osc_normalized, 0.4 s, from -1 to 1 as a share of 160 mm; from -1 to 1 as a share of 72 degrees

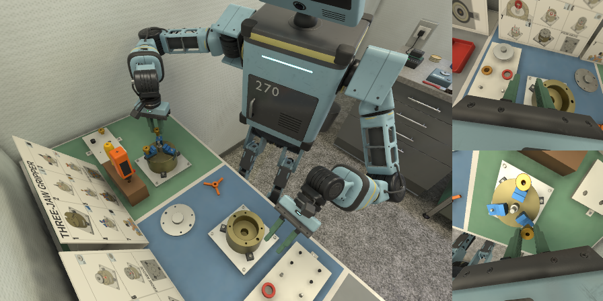R 373 -356 153, 1 0 -100, 39 -92 0, 24. L 522 206 151, 74 -21 -64, -27 -96 0, 32. Base. Camera 814 197 771, -60 -33 -73, -53 84 5

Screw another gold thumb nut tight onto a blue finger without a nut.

[-0.005, 0.000, -0.014, 0.000, 0.003, 0.003, 1.00, 0.000, 0.000, 0.000, 0.000, 0.000, 0.000, 0.43, 0.000, 0.000, 0.000]
